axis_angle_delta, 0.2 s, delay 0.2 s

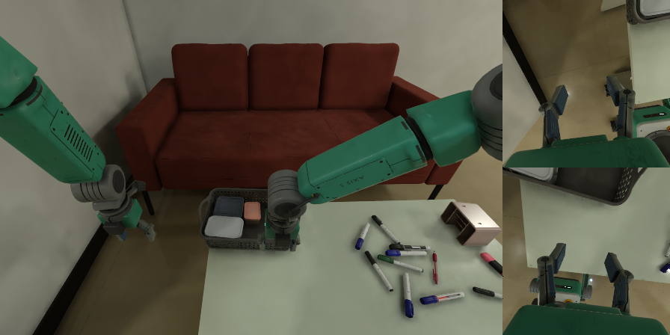R 498 -68 632, 16 -1 -99, -2 -100 0, 65. L 526 307 635, 16 0 -99, -2 -100 0, 65. Base. Head 0 36. Camera 131 1 1154, 81 0 -59, 0 -100 0

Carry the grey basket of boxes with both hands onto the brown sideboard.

right position: 8.9 -4.2 -1.7; rotation: -0.02 -1.00 -0.06 5.7; gripper: 4.8
left position: 8.3 -4.9 -1.8; rotation: 0.01 -1.00 -0.06 5.9; gripper: 4.8
base: 0.0 0.0 0.0
